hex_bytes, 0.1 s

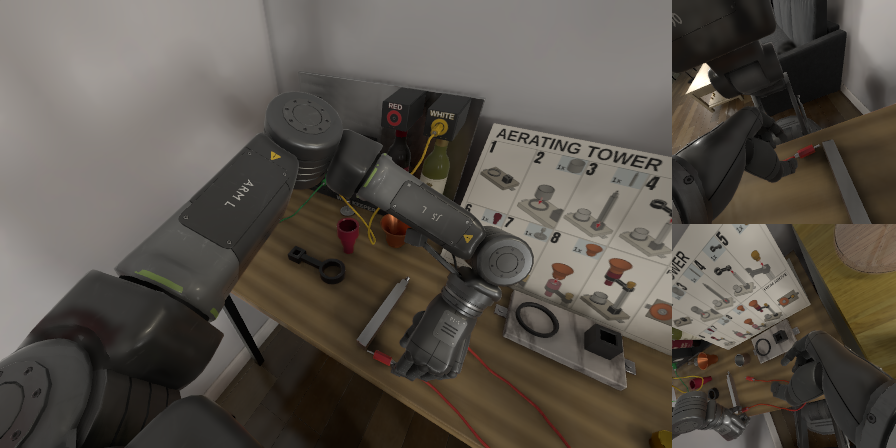R 448 306 105, -79 42 45, 59 72 37, 17, tips 15 24 125, 15 70 125, 6 43 74, -10 41 66, -22 39 60. L 89 480 193, -28 95 14, 46 1 89, 17, tips 15 -24 125, 15 -69 125, 6 -43 74, -10 -40 66, -21 -39 59. Base. Head 34 40. Camera 1356, -3 68 73, 100 4 0

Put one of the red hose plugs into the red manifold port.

800800800800800800D29800800800800800800800800800800800800800800800823804833800800800D17800800800800800800800800800800800800800800800800800800800800
